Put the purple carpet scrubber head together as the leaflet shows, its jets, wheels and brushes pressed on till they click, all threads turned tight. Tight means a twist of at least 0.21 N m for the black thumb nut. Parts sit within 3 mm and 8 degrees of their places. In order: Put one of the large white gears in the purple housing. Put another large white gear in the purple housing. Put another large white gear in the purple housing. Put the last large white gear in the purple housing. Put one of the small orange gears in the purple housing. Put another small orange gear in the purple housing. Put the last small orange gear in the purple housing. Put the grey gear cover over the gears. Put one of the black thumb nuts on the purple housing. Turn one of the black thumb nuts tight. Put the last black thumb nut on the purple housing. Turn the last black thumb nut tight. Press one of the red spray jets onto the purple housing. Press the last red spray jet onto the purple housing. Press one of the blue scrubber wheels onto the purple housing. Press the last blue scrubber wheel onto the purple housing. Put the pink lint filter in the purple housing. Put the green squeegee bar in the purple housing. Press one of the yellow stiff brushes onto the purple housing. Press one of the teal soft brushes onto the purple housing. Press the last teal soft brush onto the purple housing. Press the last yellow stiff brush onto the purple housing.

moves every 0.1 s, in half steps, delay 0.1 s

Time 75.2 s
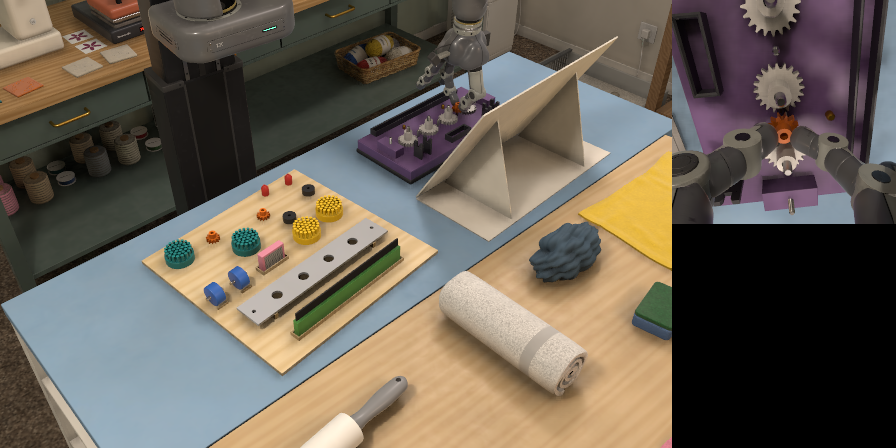C540 R562721620498600505446494584009t500483675i530606672m500515678r470594676e505609683

R500514500
hold
hold
hold
Rt500503499i500501499m500494498
Rt500501500i500501500m500499500
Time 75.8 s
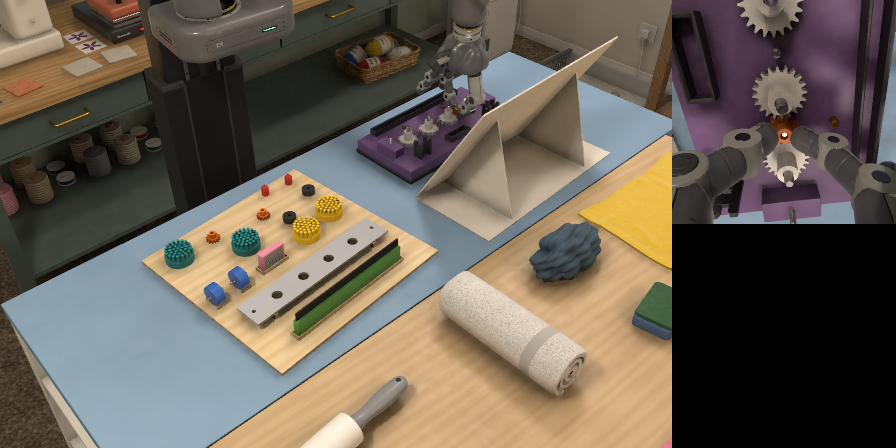C540 R562724620498600505446494584009t500483675i530606672m500515678r470594676e506611683

Rt500498500i500501500m500502500
Rt500497500m500503500
Rt500496500m500504500
Rt500494500i500505497m500505500r500509496
Ri500512491r500519490
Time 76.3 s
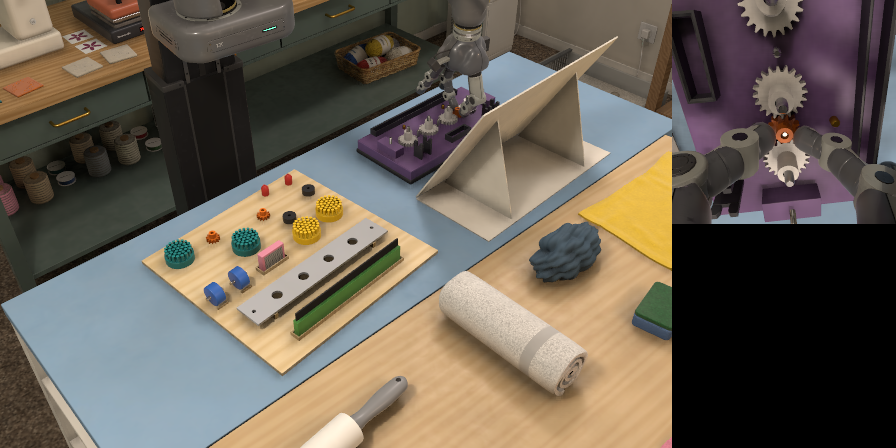C540 R562724620498600505446495584014t500481676i530606672m500518678r470594676e506611683

Ri500509494r500520488
Ri500512490r500516489
Ri500510492r500513490
R499492498i500508493r500509493e499502506
R499476498i500505496r500506495
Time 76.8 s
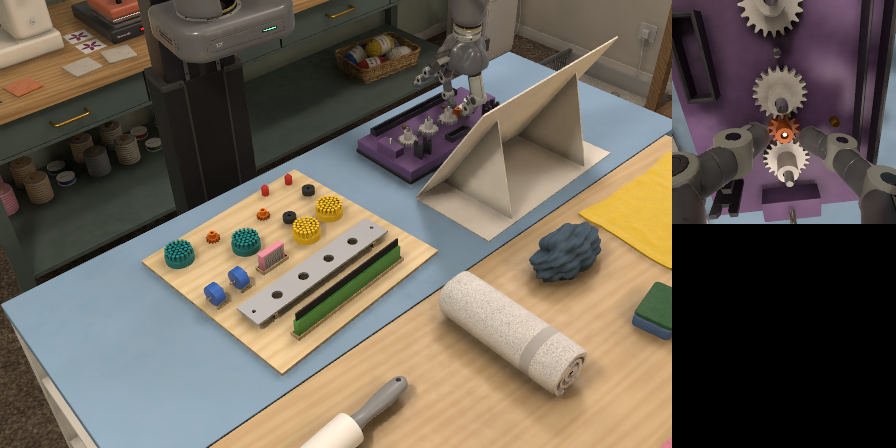C540 R562724620498600505446494584023t500476676i530620661m500522678r470618662e506611683

R493458497t500497500m500503500
R484444489i500503497
R463448474500498500500t500497500i500502498
R436466455
R420484444500498500500i500503497
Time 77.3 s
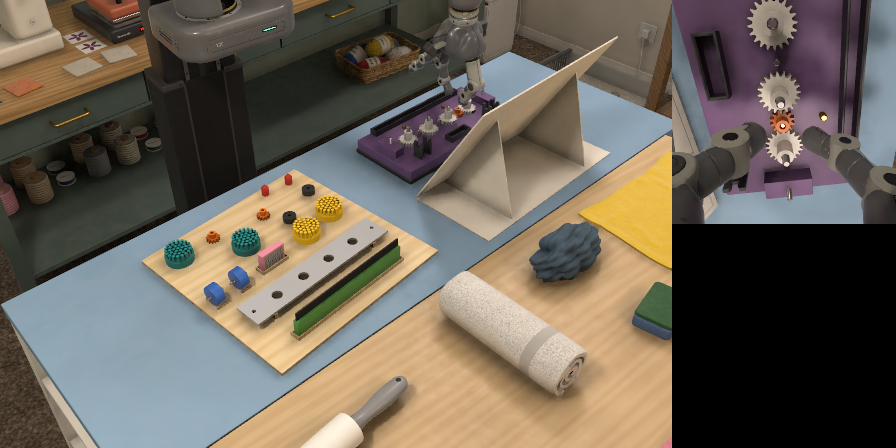C540 R558713617498600505446495584028t500473676i530623659m500525678r470624657e502604683

R417494439i500503497e498486482
R415498440501498502500e502492480
R415498440e504492476
R415498440499498503500
R415498440499496503500
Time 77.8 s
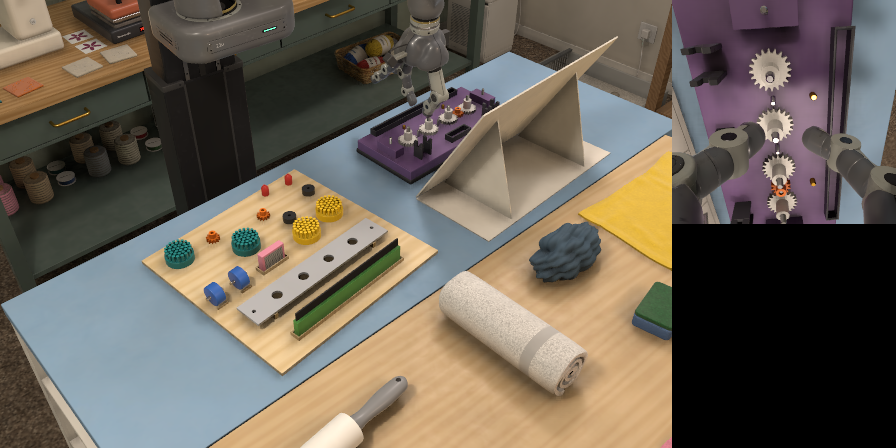C540 R535711600498600506444494583030t500472676i530622659m500525678r470624657e501599678

R416498441
R418498440498498501500
R417498439498498501500e511502458
R415498440e513506452
R416498441501498502500e511504446
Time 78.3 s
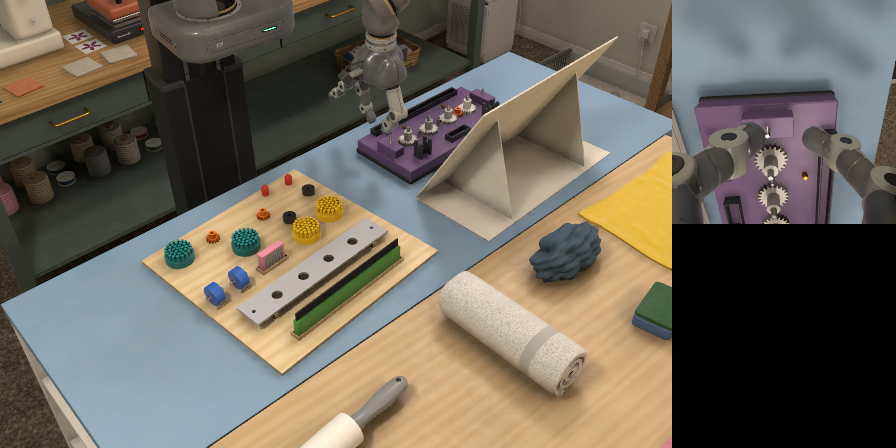C540 R512710583498600505442494581030t500472676i530622659m500525678r470624657e503597667

R415498440499496503500
R415498440498496501500
R418498440
R417498439498498501500e504510431
R415498440e503514430
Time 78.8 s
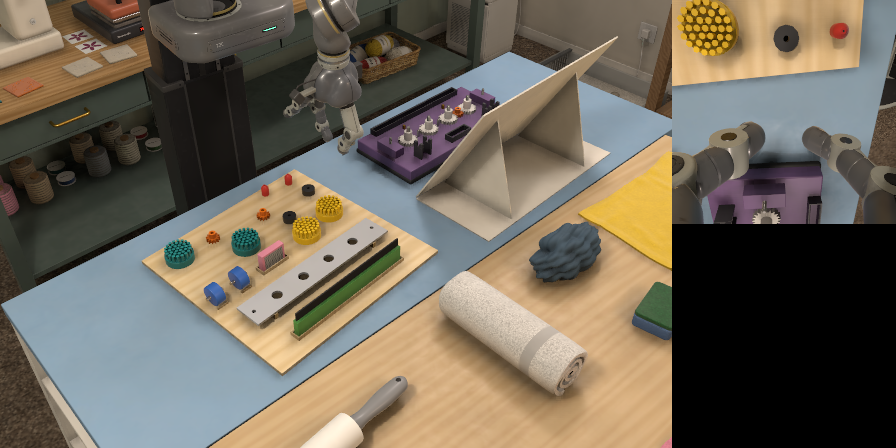C540 R489710566497600505440494579030t500472676i530622659m500525678r470624657e506597649

R416498441499498503500e498512426
R416498441e494510422
R416500441498498501500e488512420
R418506440e484514418
R428516448498498501500e486522424
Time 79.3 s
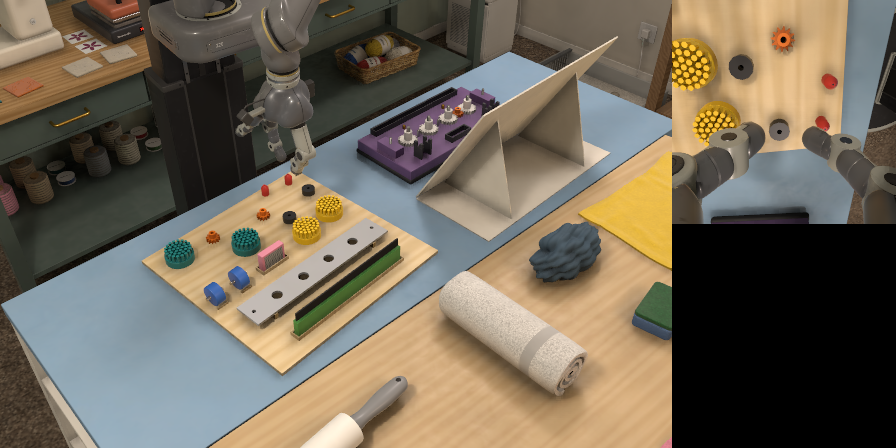C540 R466710549496600505438494578030t500472676i530622659m500525678r470624657e505600628

R449532463e494530440
R471540480
R490540492
R499528498
R501512502
